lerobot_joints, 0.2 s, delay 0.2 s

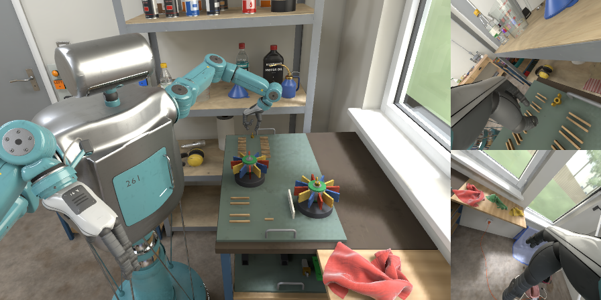R joints 84 59 -30 137 82 -115 62, 390 -266 1138, 0 0 -100, 100 0 0, 96, tips 15 -12 123, 21 106 124, 4 106 125. L joints 75 110 -93 87 -86 102 -11, 118 655 896, 0 -2 -100, 97 24 -1, 14, tips 15 -26 124, 16 -68 125, 6 -43 74. Torso joints 276. Base. Camera 770 -412 1541, -52 68 -52, 81 58 -6
{"right_j1.pos": 83.7, "right_j2.pos": 59.4, "right_j3.pos": -29.8, "right_j4.pos": 136.8, "right_j5.pos": 81.7, "right_j6.pos": -115.3, "right_j7.pos": 62.3, "right_grip.pos": 100, "right_thumb_x.pos": 15.0, "right_thumb_y.pos": -12.0, "right_thumb_z.pos": 123.1, "right_index_x.pos": 21.2, "right_index_y.pos": 105.6, "right_index_z.pos": 124.3, "right_middle_x.pos": 4.0, "right_middle_y.pos": 106.3, "right_middle_z.pos": 125.3, "left_j1.pos": 75.0, "left_j2.pos": 109.7, "left_j3.pos": -93.2, "left_j4.pos": 86.8, "left_j5.pos": -86.3, "left_j6.pos": 101.9, "left_j7.pos": -11.2, "left_grip.pos": 15, "left_thumb_x.pos": 15.3, "left_thumb_y.pos": -26.0, "left_thumb_z.pos": 124.1, "left_index_x.pos": 15.5, "left_index_y.pos": -67.6, "left_index_z.pos": 124.9, "left_middle_x.pos": 6.4, "left_middle_y.pos": -43.4, "left_middle_z.pos": 74.1, "t1.pos": 276.2, "forward.pos": 0.0, "left.pos": 0.0, "turn_left.pos": 0.0}

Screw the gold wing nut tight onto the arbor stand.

{"right_j1.pos": 83.6, "right_j2.pos": 59.4, "right_j3.pos": -29.8, "right_j4.pos": 136.8, "right_j5.pos": 81.6, "right_j6.pos": -115.3, "right_j7.pos": 62.3, "right_grip.pos": 100, "right_thumb_x.pos": 15.0, "right_thumb_y.pos": -12.0, "right_thumb_z.pos": 123.1, "right_index_x.pos": 21.2, "right_index_y.pos": 105.6, "right_index_z.pos": 124.3, "right_middle_x.pos": 4.0, "right_middle_y.pos": 106.3, "right_middle_z.pos": 125.3, "left_j1.pos": 71.3, "left_j2.pos": 111.1, "left_j3.pos": -97.4, "left_j4.pos": 86.0, "left_j5.pos": -96.4, "left_j6.pos": 89.7, "left_j7.pos": -29.6, "left_grip.pos": 15, "left_thumb_x.pos": 15.4, "left_thumb_y.pos": -25.3, "left_thumb_z.pos": 124.5, "left_index_x.pos": 15.4, "left_index_y.pos": -67.1, "left_index_z.pos": 125.3, "left_middle_x.pos": 6.3, "left_middle_y.pos": -43.4, "left_middle_z.pos": 74.5, "t1.pos": 276.2, "forward.pos": 0.0, "left.pos": 0.1, "turn_left.pos": 0.0}
